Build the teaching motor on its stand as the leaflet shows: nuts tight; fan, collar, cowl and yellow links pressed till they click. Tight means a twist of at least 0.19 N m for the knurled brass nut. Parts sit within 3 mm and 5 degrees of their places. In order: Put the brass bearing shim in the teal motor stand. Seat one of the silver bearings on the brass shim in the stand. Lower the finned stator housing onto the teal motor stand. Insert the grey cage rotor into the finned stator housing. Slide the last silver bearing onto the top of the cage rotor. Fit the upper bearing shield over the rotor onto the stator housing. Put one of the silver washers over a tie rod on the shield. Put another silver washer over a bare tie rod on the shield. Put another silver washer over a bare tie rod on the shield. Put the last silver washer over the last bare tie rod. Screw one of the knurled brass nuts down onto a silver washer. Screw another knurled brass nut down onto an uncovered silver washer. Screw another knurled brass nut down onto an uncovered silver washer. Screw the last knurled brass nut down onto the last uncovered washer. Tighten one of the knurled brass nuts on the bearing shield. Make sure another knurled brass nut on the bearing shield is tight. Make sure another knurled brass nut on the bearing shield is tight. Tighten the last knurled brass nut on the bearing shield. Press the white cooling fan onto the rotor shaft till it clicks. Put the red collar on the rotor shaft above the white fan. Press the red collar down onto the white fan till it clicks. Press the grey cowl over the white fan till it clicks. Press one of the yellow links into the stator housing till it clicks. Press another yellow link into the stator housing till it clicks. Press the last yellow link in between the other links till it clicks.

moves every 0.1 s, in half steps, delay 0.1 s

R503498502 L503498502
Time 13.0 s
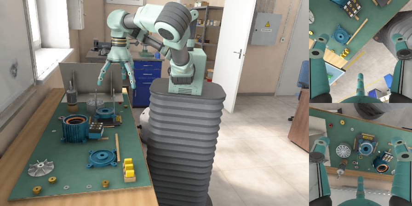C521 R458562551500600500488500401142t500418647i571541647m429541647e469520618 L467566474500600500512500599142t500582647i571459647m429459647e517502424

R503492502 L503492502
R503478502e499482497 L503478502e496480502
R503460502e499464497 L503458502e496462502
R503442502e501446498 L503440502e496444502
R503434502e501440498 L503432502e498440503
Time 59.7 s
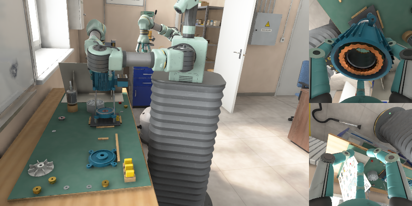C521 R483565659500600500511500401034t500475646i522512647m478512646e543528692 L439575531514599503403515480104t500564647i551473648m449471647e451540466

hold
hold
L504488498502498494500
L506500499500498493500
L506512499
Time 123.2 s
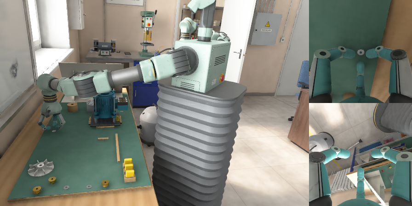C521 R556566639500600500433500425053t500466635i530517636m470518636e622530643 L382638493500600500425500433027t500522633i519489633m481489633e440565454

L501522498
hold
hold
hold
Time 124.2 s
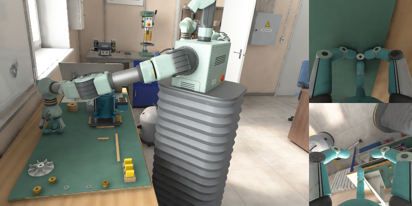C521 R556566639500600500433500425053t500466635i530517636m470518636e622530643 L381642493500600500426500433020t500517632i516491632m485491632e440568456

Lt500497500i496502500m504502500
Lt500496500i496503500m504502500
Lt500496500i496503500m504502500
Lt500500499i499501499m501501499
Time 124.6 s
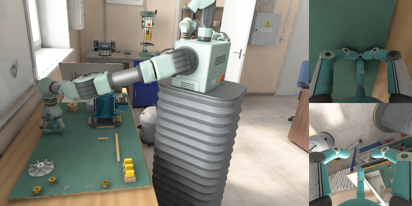C521 R556566639500600500433500425053t500466635i530517636m470518636e622530643 L382642493500600500426500433012t500514633i512493633m488493633e440568456

Lt500498498i496503497m504503497
Lt500497497i496503496m505503496
Lm504502497
hold
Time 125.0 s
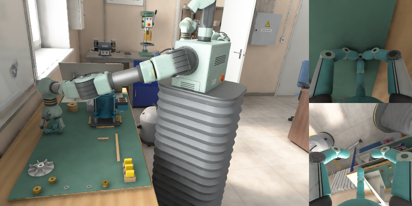C521 R556566639500600500433500425053t500466635i530517636m470518636e622530643 L382642493500600500426500433012t500514633i512493633m488493633e440568456

Lt500497498
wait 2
L503490499
L503482499
L506468502
L512458503500498500500
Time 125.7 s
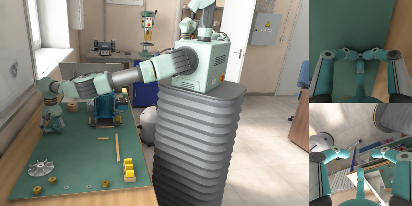C521 R555566639500600500433500425053t500466635i530517636m470518636e622530643 L382640493500600500425500433012t500514632i512493632m488493632e440567455

L529442510
L549428521500496500500
L568416531
L581408540500496500500
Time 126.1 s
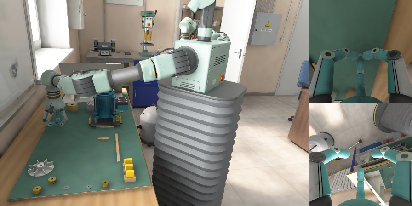C521 R555566639500600500433500425053t500466635i530517636m470518636e622530643 L387631496500600500426500432012t500514632i512493632m488493632e440563451

L589406543500496500500
L592404545501496498500
L592406545501496498500
L592406545501496498500
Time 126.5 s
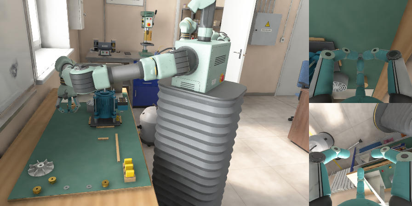C521 R556566639500600500433500425053t500466635i530517636m470518636e622530643 L403614504499600500428499430012t500514632i512493632m488493632e440555443

L594406547
L594408547499496497500
L592416545499496497500
L587430542
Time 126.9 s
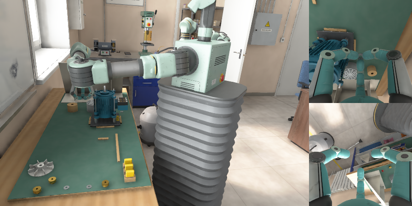C521 R556566639500600500433500425053t500466635i530517636m470518636e622530643 L417600511499600500430499429012t500514632i512493632m488493632e439551444

L571462534501496498500
L554490524
L530506513
L514506505
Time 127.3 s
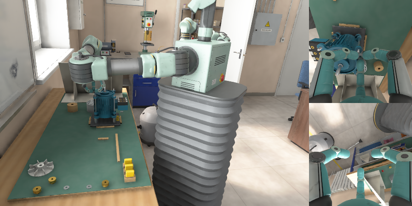C521 R556566639500600500433500425053t500466635i530517636m470518636e622530643 L429594517500600500431500427012t500514632i512493632m488493632e438548448

hold
hold
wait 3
L499498497
hold
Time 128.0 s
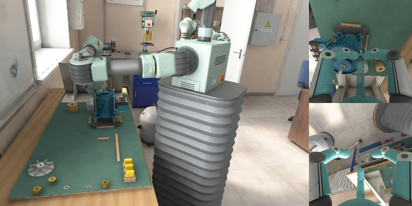C521 R556566639500600500433500425053t500466635i530517636m470518636e622530643 L430595517500600500431500427012t500514632i512493632m488493632e438549448

hold
L501498496
Li495502497m504503497
hold
hold
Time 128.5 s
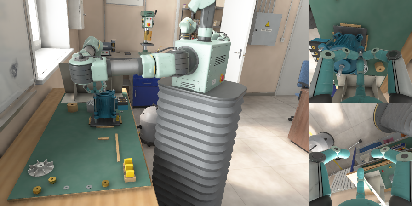C521 R556566639500600500433500425053t500466635i530517636m470518636e622530643 L429595517500600500431500427012t500514632i512493632m488493632e438549448

L501500498
L501504498
L501510498
L501512498
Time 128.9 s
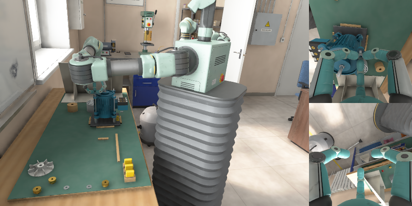C521 R556566639500600500433500425053t500466635i530517636m470518636e622530643 L429596517500600500431500427012t500514632i512493632m488493632e438549448

L501512498
L501510498
L502510497
L502512497
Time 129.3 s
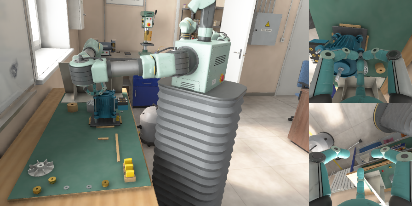C521 R556566639500600500433500425053t500466635i530517636m470518636e622530643 L429598517500600500431500427012t500514632i512493632m488493632e438551448

L502512497
L501512498
L501508498
hold
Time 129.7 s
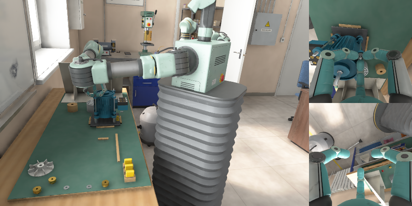C521 R556566639500600500433500425053t500466635i530517636m470518636e622530643 L429601517500600500431500427012t500514632i512493632m488493632e439552448

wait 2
Lt500499499i498501499m502501499
Lt500499500i499500500m501500500
Lt500502500i501499500m499499500
Lt500503500i503498500m497498500
Lt500505500i504498500m496498500
Li504498500m496498500
hold
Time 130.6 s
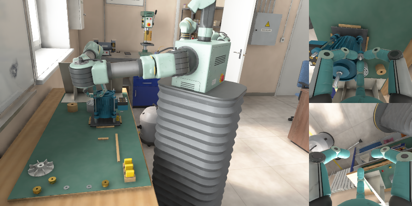C521 R556566639500600500433500425053t500466635i530517636m470518636e622530643 L429601517500600500431500427017t500517632i514492632m486492632e439552448

hold
L501488498
L501470498
L501452498
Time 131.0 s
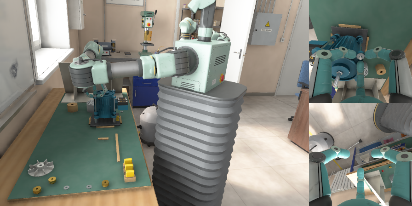C521 R556566639500600500433500425053t500466635i530517636m470518636e622530643 L429599517500600500431500427022t500519632i517490632m484491632e438551448

L502442497
L502450497
L502468497
hold
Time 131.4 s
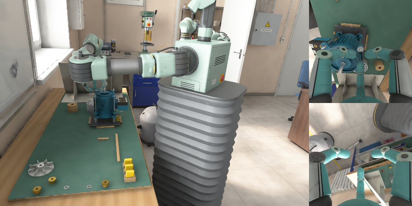C521 R556566639500600500433500425053t500466635i530517636m470518636e622530643 L429591517500600500431500427022t500519632i517490632m484491632e438547448

hold
hold
L501498498 B500500501
B501499507
B502497520
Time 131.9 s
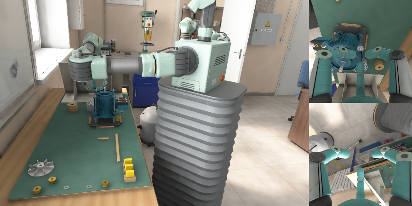C521 R555566639500600500434500425053t500466635i530517636m470518636e621530644 L429591516500600500432500427022t500519632i517490632m484491632e438546448

B503495536
B504493550
B505492562
B506490570
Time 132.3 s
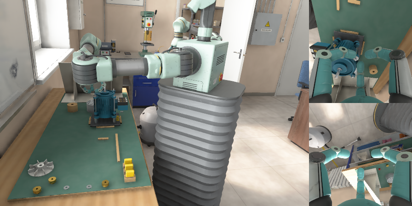C521 R541566640500600500442500418053t500466635i530517636m470518636e610530650 L429591505500600500440500420022t500519632i517490632m484491632e444546439

B507490576
B507489579
B507490578
B507490573
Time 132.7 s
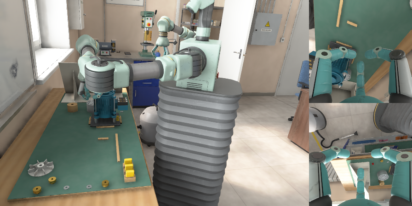C521 R510566636500600500463500407053t500466635i530517636m470518636e571530663 L434591478500600500460500408022t500519632i517490632m484491632e466546416

B506491565
B505493555
B504495543
B502496528
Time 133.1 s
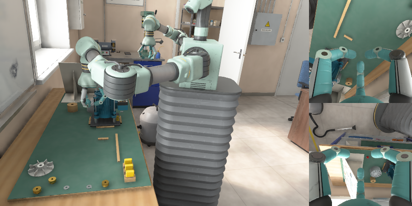C521 R491566629500600500479500402053t500466635i530517636m470518636e547530665 L440591461500600500476500403022t500519632i517490632m484491632e482546405

B501498513
hold
hold
hold
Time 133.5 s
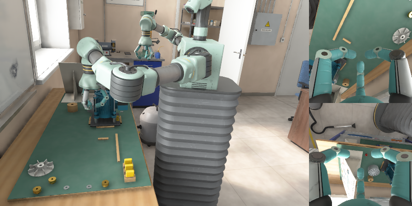C521 R488566628500600500481500402053t500466635i530517636m470518636e543530665 L442591458500600500478500402022t500519632i517490632m484491632e484546403

hold
L499510480500508500500t500503500i502499500m497498500
L496524459500518500500
L494542431500524500500m498499500
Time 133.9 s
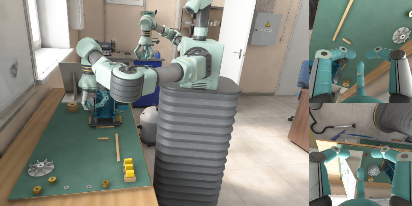C521 R488566628500600500481500402053t500466635i530517636m470518636e543530665 L441592457500600500476500403025t500521632i518490632m482490632e484546403

Rt500505498i497498497m503497497 L492552412500526500500
Rt500512498i490494497m510494497 L491562400500526500500
Ri490494497 L489566394500526500500
Rt500498500i499500499m501499499 L488568393499526502500
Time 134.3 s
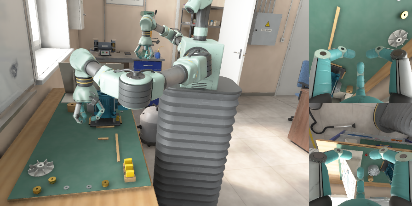C521 R488566628500600500481500402039t500474633i524514634m476514633e543530665 L440601443501600500461501408027t500522632i519489632m481489632e491549397

Rt500502497i494497495m506496495 L488568393499526502500
Rt500503500i497499500m503498500 L489568391499526502500
L489568391500526500500
Rt500502501 L489568391499526502500
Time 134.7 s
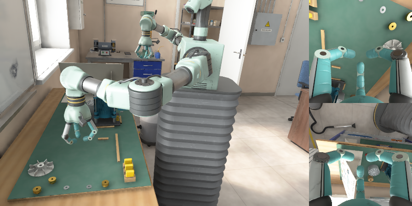C521 R488566628500600500481500402028t500478633i519511632m481511632e543530665 L437615422501600500446501416028t500522632i519489632m481489632e500553391

L488568393499526502500
L491564400499526502500
L489556408499526502500
L493546425499526502500
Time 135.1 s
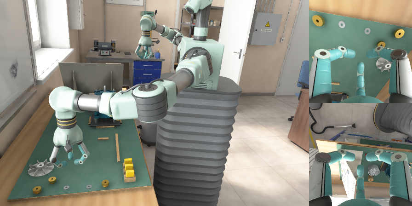C521 R488566627500600500481500402028t500478633i519511633m481511633e543530665 L435625406501600500435501424028t500522632i519489632m481489632e502555390

L495534443499524502500
L498518467
L502506487500508500500
hold
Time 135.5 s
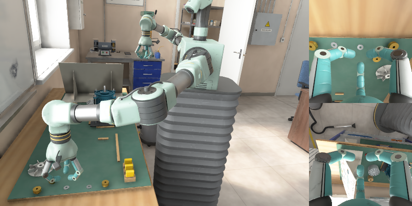C521 R488566627500600500481500402028t500478633i519511633m481511633e543530665 L433631397500600500426500433028t500522632i519489632m481489632e502557391

L502498501
hold
hold
L502512501
